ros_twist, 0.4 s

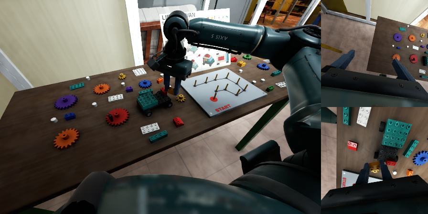R 438 -229 95, 0 0 -100, 86 51 0, 30. L 369 401 340, 56 1 -83, 0 -100 -1, 110. Base. Head -24 46. Camera 103 -33 399, 64 -28 -72, -41 -91 0

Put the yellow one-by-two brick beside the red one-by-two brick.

right_twist: {linear: {x: 0.089, y: 0.036, z: -0.002}, angular: {x: 0.01, y: -0.01, z: -0.69}}
right_gripper: {position: 0.019}
left_twist: {linear: {x: 0.000, y: 0.000, z: 0.000}, angular: {x: 0.00, y: 0.00, z: 0.00}}
left_gripper: {position: 0.110}
cmd_vel: {linear: {x: 0.000, y: 0.000}, angular: {z: 0.000}}
head: {pan: 0.00, tilt: 0.00}
